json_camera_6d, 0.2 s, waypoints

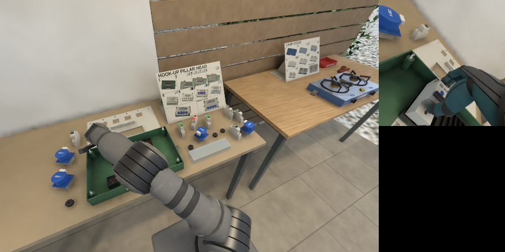R -369 98 745, 2 71 70, -43 -63 65, 39, tips 12 10 105, 17 62 106, 3 62 106. Base. Camera 679, 0 -71 -70
{"arm": {"position": [-0.369, 0.098, 0.745], "rotation": [-0.905, 0.312, -0.290, -0.425, -0.631, 0.649], "gripper": 0.039, "thumb": [0.012, 0.010, 0.105], "index": [0.017, 0.062, 0.106], "middle": [0.003, 0.062, 0.106]}, "base": [0.000, 0.000, 0.000]}

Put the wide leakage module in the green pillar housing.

{"arm": {"position": [-0.370, 0.101, 0.748], "rotation": [-0.905, 0.307, -0.295, -0.426, -0.634, 0.646], "gripper": 0.025, "thumb": [0.013, 0.034, 0.100], "index": [0.017, 0.047, 0.102], "middle": [0.004, 0.053, 0.103]}, "base": [0.000, 0.000, 0.000]}
